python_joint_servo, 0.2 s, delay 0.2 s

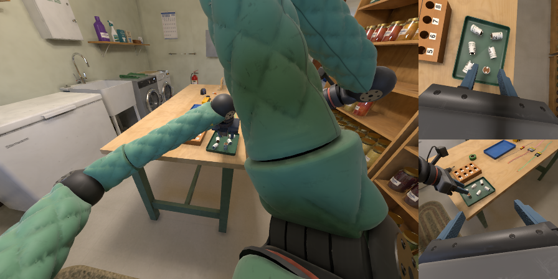R joints 141 2 83 141 85 97 -153, 304 -629 228, 81 3 -59, 12 -99 12, 110. L joints 76 -17 -73 98 -127 91 48, 495 -498 91, 29 -45 -85, -84 -54 0, 44. Torso joints 446. Camera 118 -68 430, 64 -55 -54, -65 -76 -1
right.servo_j([2.469, 0.031, 1.449, 2.459, 1.480, 1.693, -2.671])
right.gripper.move(0.110)
left.servo_j([1.332, -0.296, -1.276, 1.709, -2.209, 1.591, 0.841])
left.gripper.move(0.044)
torso.move(0.446)

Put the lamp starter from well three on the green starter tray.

right.servo_j([2.468, 0.032, 1.449, 2.459, 1.481, 1.693, -2.672])
left.servo_j([1.471, -0.269, -1.253, 1.744, -2.077, 1.589, 0.904])
